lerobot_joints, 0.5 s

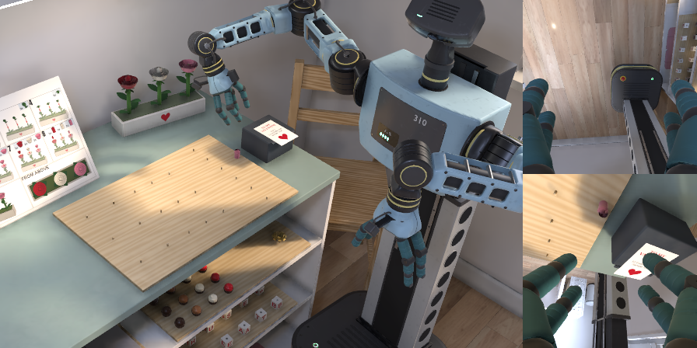R joints 72 116 -84 101 -64 101 -47, 203 -506 960, -27 43 -86, -84 -54 0, 61, tips 19 -39 131, 19 39 131, -19 38 131, -19 -38 131. L joints 125 53 -106 103 -67 98 -42, 447 233 1110, 0 0 -100, 0 -100 0, 112, tips 19 66 131, 19 -66 131, -19 -66 131, -19 66 131. Torso joints 689. Base. Camera 1309 738 2012, -56 -57 -61, -75 66 8
{"right_j1.pos": 72.1, "right_j2.pos": 116.1, "right_j3.pos": -84.1, "right_j4.pos": 101.4, "right_j5.pos": -64.0, "right_j6.pos": 101.0, "right_j7.pos": -47.4, "right_grip.pos": 55, "right_thumb_x.pos": 18.6, "right_thumb_y.pos": -38.6, "right_thumb_z.pos": 131.4, "right_index_x.pos": 18.6, "right_index_y.pos": 38.7, "right_index_z.pos": 131.2, "right_middle_x.pos": -18.6, "right_middle_y.pos": 37.7, "right_middle_z.pos": 131.2, "right_ring_x.pos": -18.6, "right_ring_y.pos": -37.6, "right_ring_z.pos": 131.1, "left_j1.pos": 125.1, "left_j2.pos": 53.3, "left_j3.pos": -105.8, "left_j4.pos": 102.6, "left_j5.pos": -67.1, "left_j6.pos": 98.1, "left_j7.pos": -41.9, "left_grip.pos": 100, "left_thumb_x.pos": 18.6, "left_thumb_y.pos": 66.1, "left_thumb_z.pos": 131.0, "left_index_x.pos": 18.6, "left_index_y.pos": -66.1, "left_index_z.pos": 131.0, "left_middle_x.pos": -18.6, "left_middle_y.pos": -66.1, "left_middle_z.pos": 131.0, "left_ring_x.pos": -18.6, "left_ring_y.pos": 66.1, "left_ring_z.pos": 131.0, "t1.pos": 688.7, "forward.pos": 0.0, "left.pos": 0.0, "turn_left.pos": 0.0}

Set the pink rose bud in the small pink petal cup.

{"right_j1.pos": 68.4, "right_j2.pos": 109.4, "right_j3.pos": -87.8, "right_j4.pos": 105.5, "right_j5.pos": -73.4, "right_j6.pos": 96.9, "right_j7.pos": -62.4, "right_grip.pos": 54, "right_thumb_x.pos": 18.6, "right_thumb_y.pos": -38.9, "right_thumb_z.pos": 131.4, "right_index_x.pos": 18.6, "right_index_y.pos": 38.4, "right_index_z.pos": 131.2, "right_middle_x.pos": -18.6, "right_middle_y.pos": 38.0, "right_middle_z.pos": 131.2, "right_ring_x.pos": -18.6, "right_ring_y.pos": -37.9, "right_ring_z.pos": 131.2, "left_j1.pos": 125.1, "left_j2.pos": 53.3, "left_j3.pos": -105.8, "left_j4.pos": 102.7, "left_j5.pos": -67.1, "left_j6.pos": 98.1, "left_j7.pos": -41.9, "left_grip.pos": 100, "left_thumb_x.pos": 18.6, "left_thumb_y.pos": 66.1, "left_thumb_z.pos": 131.0, "left_index_x.pos": 18.6, "left_index_y.pos": -66.1, "left_index_z.pos": 131.0, "left_middle_x.pos": -18.6, "left_middle_y.pos": -66.1, "left_middle_z.pos": 131.0, "left_ring_x.pos": -18.6, "left_ring_y.pos": 66.1, "left_ring_z.pos": 131.0, "t1.pos": 688.7, "forward.pos": 0.2, "left.pos": 0.1, "turn_left.pos": 0.0}
